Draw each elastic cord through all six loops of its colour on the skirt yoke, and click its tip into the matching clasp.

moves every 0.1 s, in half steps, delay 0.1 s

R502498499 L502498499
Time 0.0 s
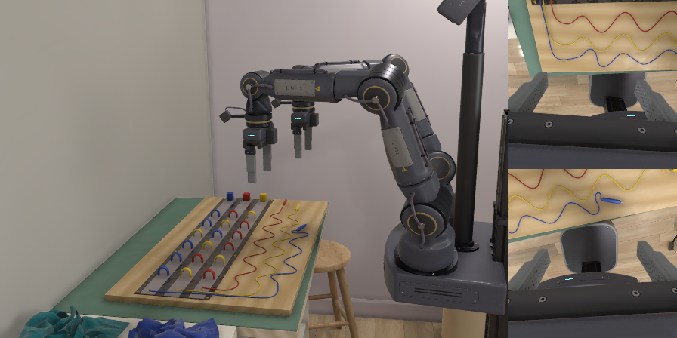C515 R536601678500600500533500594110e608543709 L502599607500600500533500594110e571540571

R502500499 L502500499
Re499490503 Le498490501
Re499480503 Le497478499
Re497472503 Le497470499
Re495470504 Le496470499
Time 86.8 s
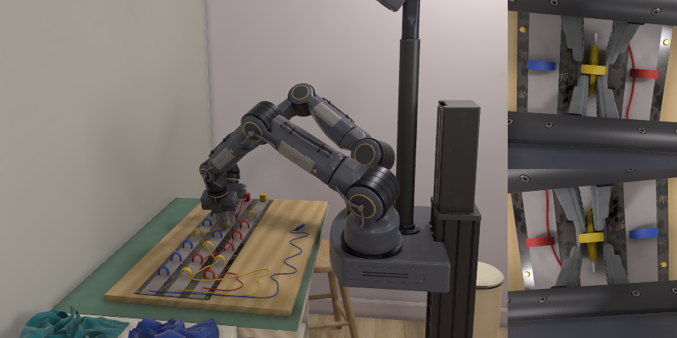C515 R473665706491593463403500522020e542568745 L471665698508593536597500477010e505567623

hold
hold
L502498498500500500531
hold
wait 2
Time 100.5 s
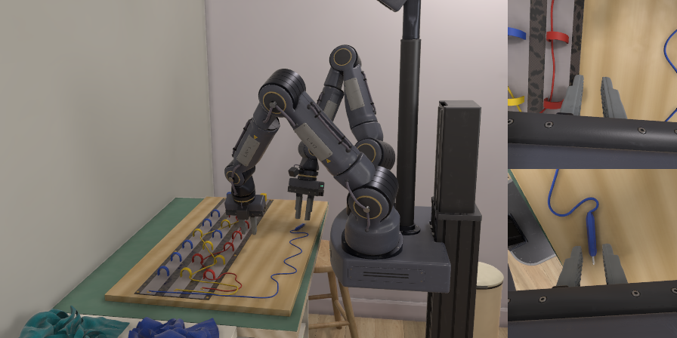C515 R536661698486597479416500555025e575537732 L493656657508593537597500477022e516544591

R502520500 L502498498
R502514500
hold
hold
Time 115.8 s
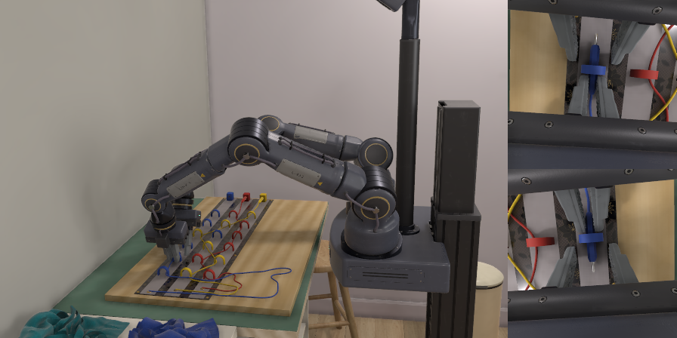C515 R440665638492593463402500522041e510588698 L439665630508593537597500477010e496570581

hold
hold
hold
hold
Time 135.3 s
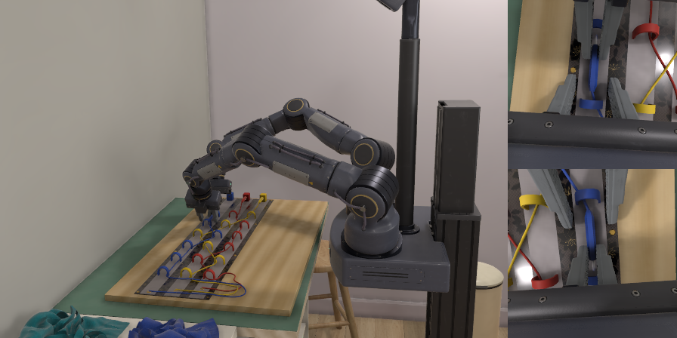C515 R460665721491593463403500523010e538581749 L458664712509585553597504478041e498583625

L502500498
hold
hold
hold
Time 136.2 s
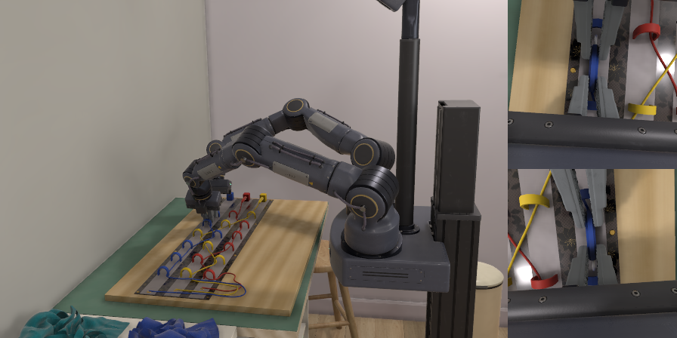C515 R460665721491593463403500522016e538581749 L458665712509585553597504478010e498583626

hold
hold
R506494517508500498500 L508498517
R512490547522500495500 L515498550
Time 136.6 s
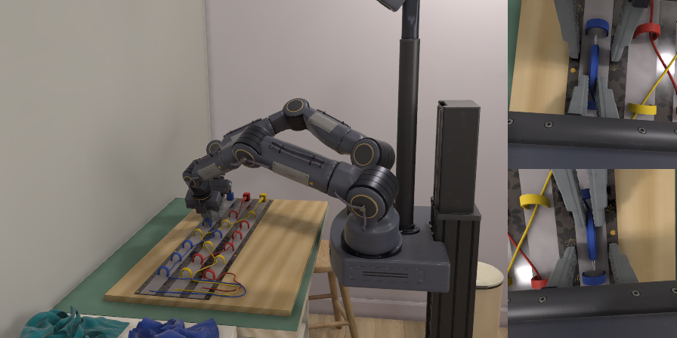C515 R460665721491593463402500522041e538582749 L458665712509585553597504478010e498583626

R515490562529500494500 L521498567
R515498552525500495500 L517496560
R511502530516500497500 L509496533
L505498513
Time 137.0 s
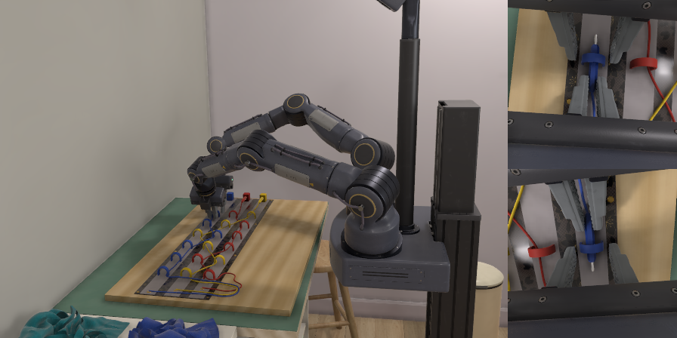C515 R462664732495598478402500522041e538577747 L461665724509585552597503477010e502588635

R502498502
hold
hold
R502500498500500500460
hold
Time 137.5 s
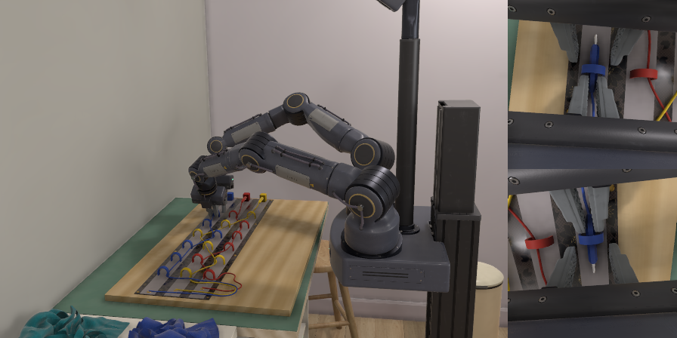C515 R463665734496598481402500522041e538576747 L461665726509585553597504478010e502589636

R502500498
hold
hold
hold
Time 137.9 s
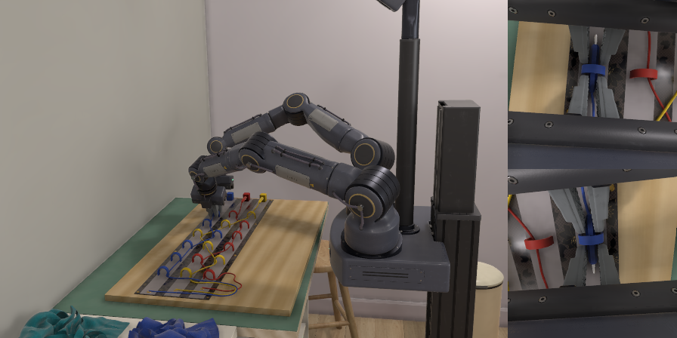C515 R463665734496598481402500522011e538577747 L461665726509585553597504478010e502589636

hold
hold
L502496498500500500512
hold
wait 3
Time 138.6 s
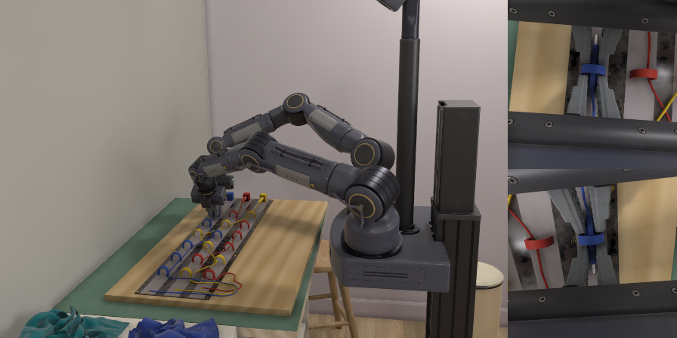C515 R463665734496598481403500522010e538577747 L461665726509585552597504478012e502589636

hold
R503498503 L502486491
R505498515 L500466482
R509498531 L513452466498500500500e505442476
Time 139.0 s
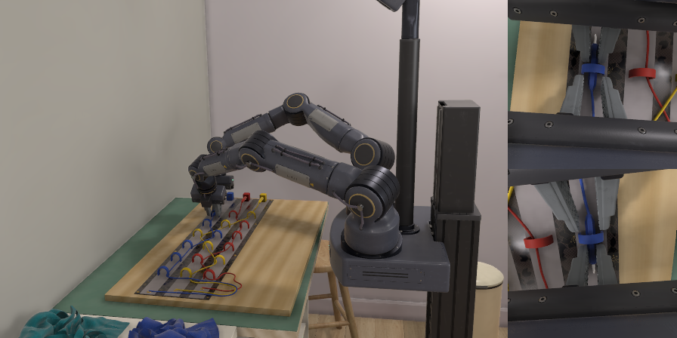C515 R463665734496598481402500522010e538577747 L461664725509585552597503478022e502589636

R512496545 L540452448494500501500
R515496550 L568466436490500502500
R515496550 L586486434488500501500
R513496552 L594498435487500499500
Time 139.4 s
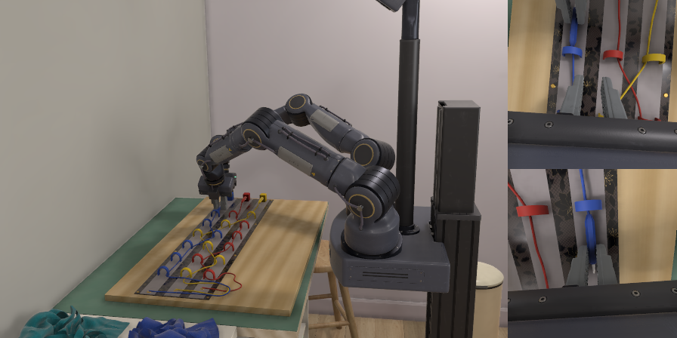C515 R465665742496598481402500522010e540578750 L468655716508587549597504478022e505571628

R513494552 L596502434487500499500
R513494550 L594504435488500501500
R513494552 L599506436488502501500
R515496550 L586520445490502500500
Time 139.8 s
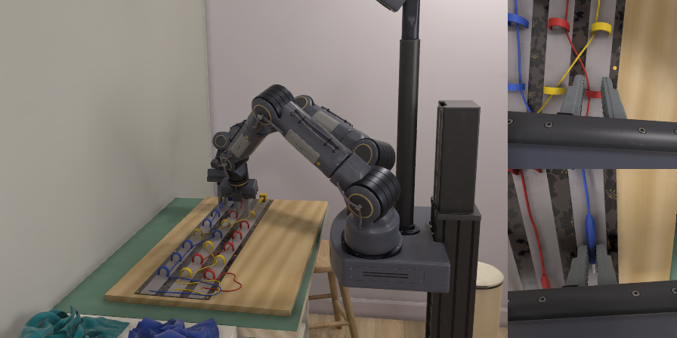C515 R468664755496598481402500522010e543579752 L490656701507591541598502478022e512556622

R513496542 L559542463492500500500
R509496533 L537552480
R504496520 L519542492
R504496509 L509524496
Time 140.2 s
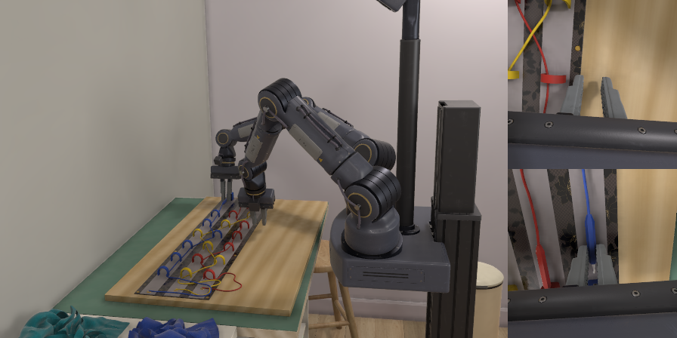C515 R470664764496598481402500522010e544581754 L501664695507593537597501478022e516552622

L503508497
hold
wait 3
L500500498
hold
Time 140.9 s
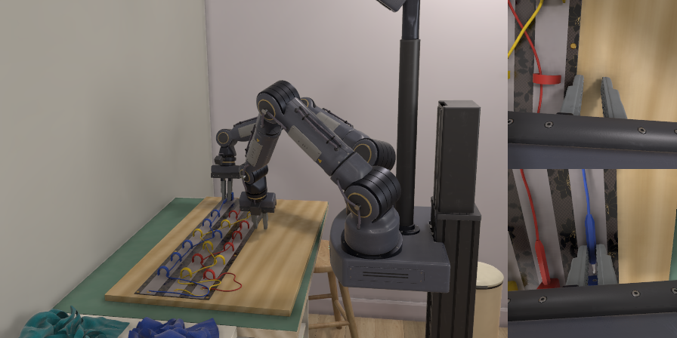C515 R470664765496598481402500522010e544582754 L502666695508593537597501478022e515553623

hold
hold
R503498503
R504498507498502500500 L500502500
R504498509 L500506500
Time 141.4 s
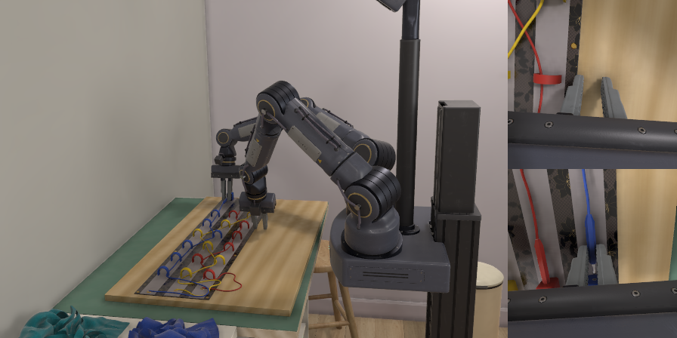C515 R470664765496598481403500522010e544582755 L501666695508593537597501478022e515553623

R504498509 L502506498
R504498509 L501504496
R504498511 L501504496500500498500
R505498515
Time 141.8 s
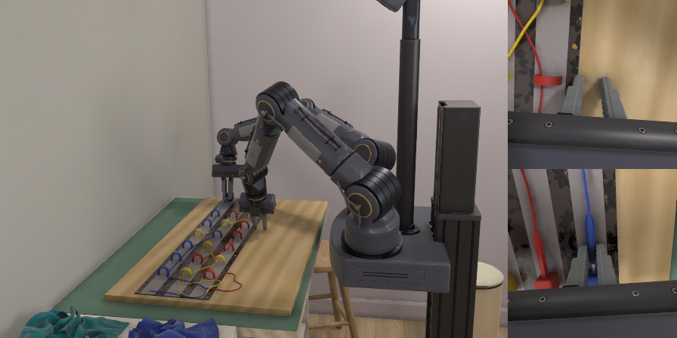C515 R471664767495598480403500523010e545583755 L501667695507593537597501478022e515554624

R507498521502500500500 L502506491
R508498527506500499500 L502510489
R508500527 L499512486
R507500523506500501500 L499514484
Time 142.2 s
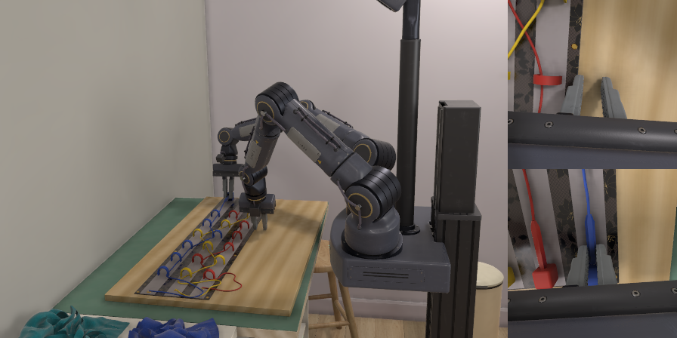C515 R471664771496598480403500523010e544584755 L501667695508592538597501477022e514554623

R507500523 L499516484
L499516484
hold
hold
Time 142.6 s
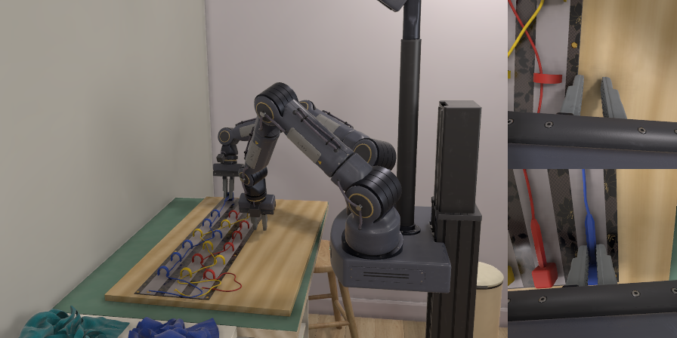C515 R471664771495598480402500522010e544585756 L501667694508592539597502477021e514555622

R506500517 L499514488
R504498511 L500512490
R503498505504502499500 L501510494
R502498500502500500500 L501508496
R502498498500500500500 L503506497
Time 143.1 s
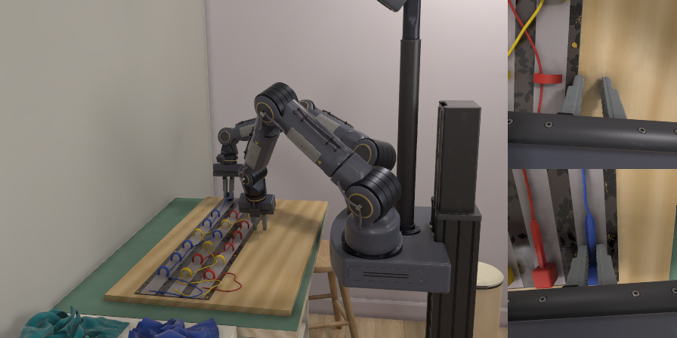C515 R471664771495598481403500523010e545584756 L501667694508592538597501477021e514555622

R501498496 L504506499
hold
hold
hold
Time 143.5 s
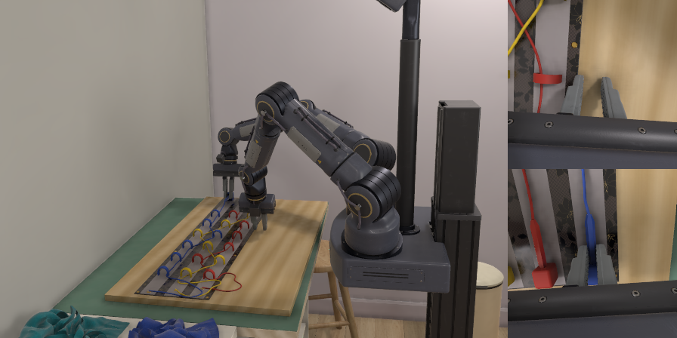C515 R471664771495598481403500523010e545584756 L501667694508593537597501477022e515554623

R502498498500500500515 L502498500
R502498500 L502492500
hold
L504494499
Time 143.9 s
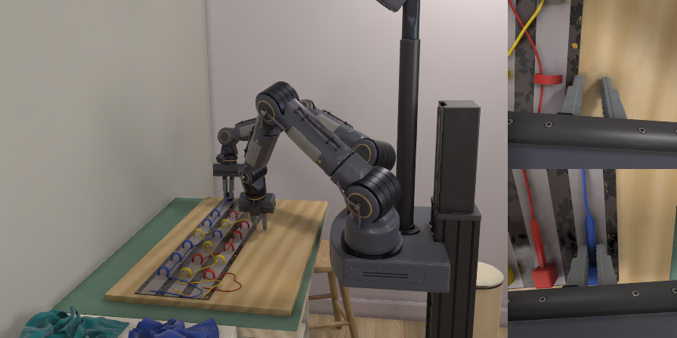C515 R471664771496598481403500523010e545584755 L501666695508593537597500477022e515554623

hold
L502498498
hold
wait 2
R503478495500500500509 L506482490500500500512
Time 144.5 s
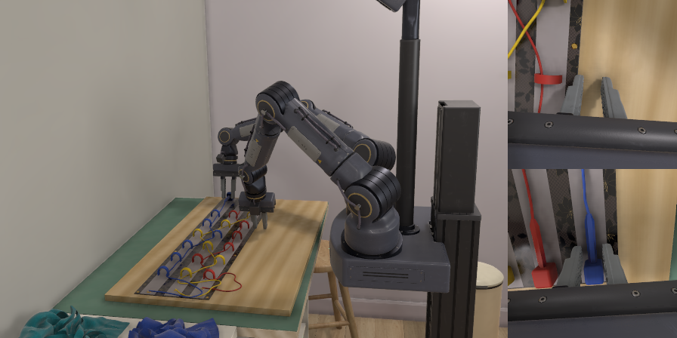C515 R471664771495598481403500523025e545584756 L501666695508593537597500478022e515554623

R505456495 L512462481
R512434491e518468500 L518442471
R521424491 L521432467
R529428494 L520434469
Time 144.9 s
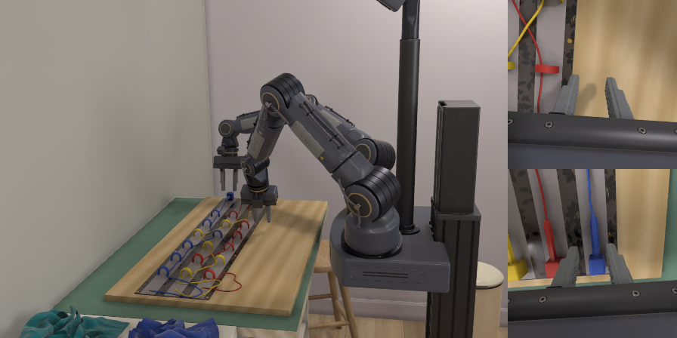C515 R472656770495598481403500523034e547579755 L503659691508593537597500478033e518548618

R529442494 L519444473
R526460496 L512458481
R518474496 L510474488
R509486496 L505488493
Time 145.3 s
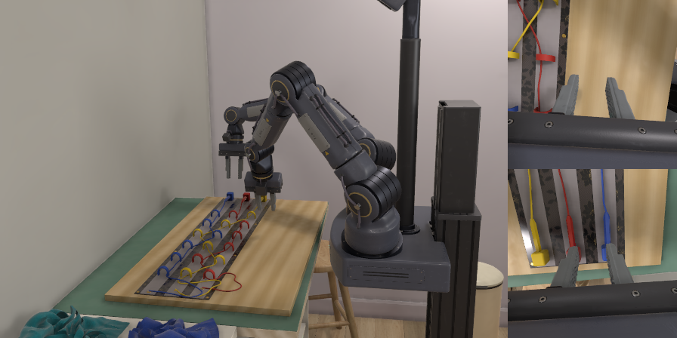C515 R478643769495598481403500523034e553571755 L507647686508593537597500478034e524540610

R503494497
L502498498
hold
hold
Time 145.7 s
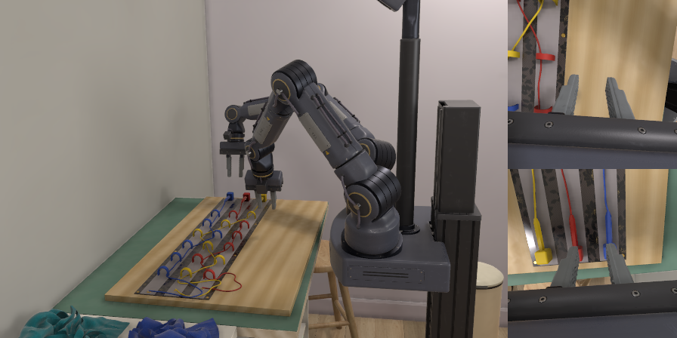C515 R479642769495598481403500523034e554569755 L507646686508593537597500478034e525539609

hold
hold
hold
hold
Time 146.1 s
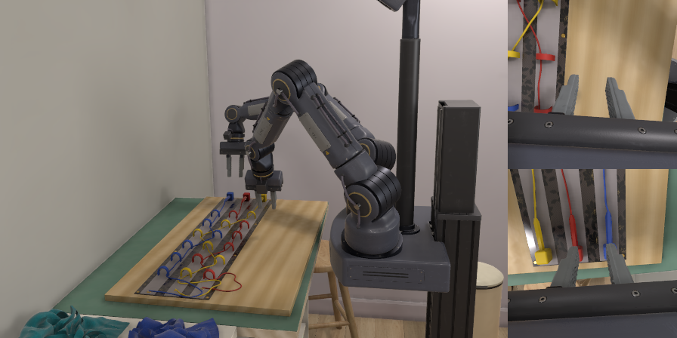C515 R479643769496598481403500523034e554569755 L507646686508593537597500478034e525539609

hold
hold
hold
hold
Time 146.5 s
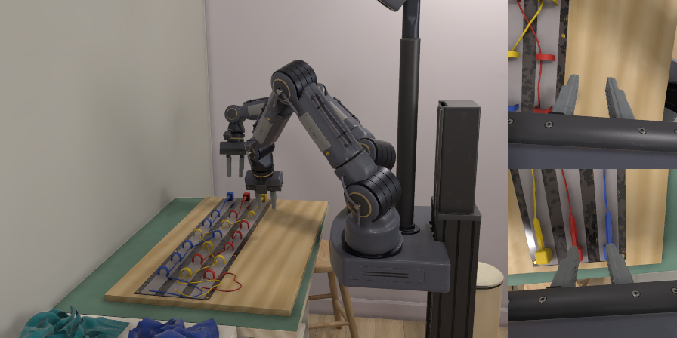C515 R479643769496598481403500523034e554569755 L507646686508593537597500478034e525539609

done
